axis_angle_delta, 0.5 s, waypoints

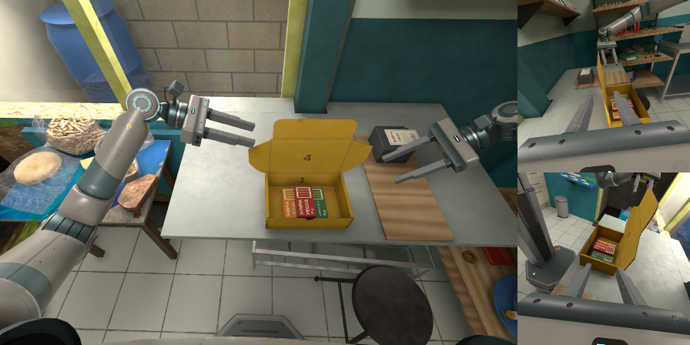R 548 -354 175, -9 79 -60, 98 19 10, 60. L 590 41 251, 4 -93 -36, -100 -4 0, 50. Base. Head 2 53. Camera 130 1 703, 60 2 -80, 3 -100 0

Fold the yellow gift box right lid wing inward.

right position: 11.2 3.1 1.1; rotation: 0.45 0.57 -0.68 12.0
left position: 0.8 -8.6 -1.9; rotation: -1.00 -0.06 0.04 6.0
base: 0.0 0.0 0.0
head: 0.1 -0.1
